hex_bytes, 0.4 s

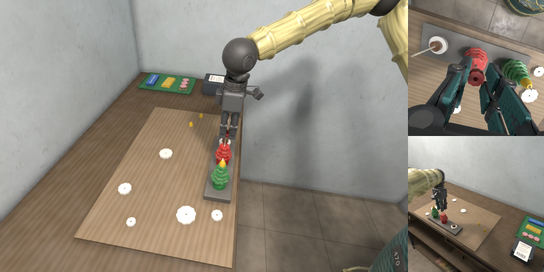R 97 427 553, 0 100 0, -15 0 -99, 24. Camera 607, 3 64 77, 100 -5 0

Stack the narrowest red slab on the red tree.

7FD8039827FF80081DDD5
